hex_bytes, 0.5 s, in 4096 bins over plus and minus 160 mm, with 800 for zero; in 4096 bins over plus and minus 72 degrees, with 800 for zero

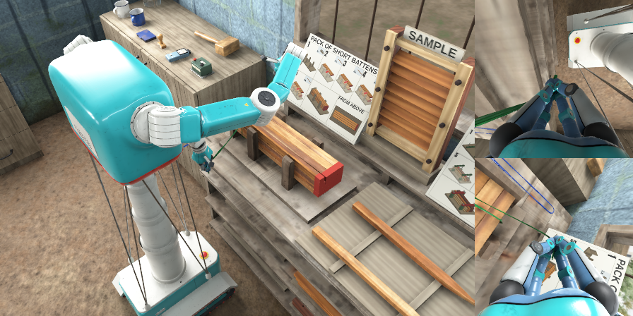R 111 982 1439, -18 76 63, 85 -20 48, 0, tips 0 -3 124, 6 0 126, 0 4 127, -6 0 125. L -201 1281 1213, 12 99 7, -23 10 -97, 0, tips 0 5 125, 4 0 127, 0 -5 127, -5 0 127. Base. Camera 2093, -4 71 70, 100 6 0

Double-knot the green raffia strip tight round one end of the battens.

81E8817F47AA81D88AFFF8008008008008008008008008008008008008637847CC800800800FF4800800800800800800800800800800800800800800800
